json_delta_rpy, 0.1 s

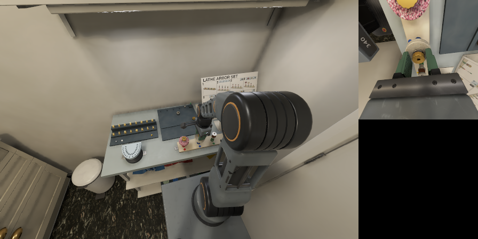R 362 -63 100, 0 0 -100, 100 2 0, 34. Base. Camera 16 147 664, 65 -16 -75, -24 -97 0

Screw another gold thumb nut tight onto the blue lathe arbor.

{"arm": {"position": {"x": 0.7, "y": -0.3, "z": 0.3}, "rotation": {"roll": 0.0, "pitch": -0.1, "yaw": 11.9}}}
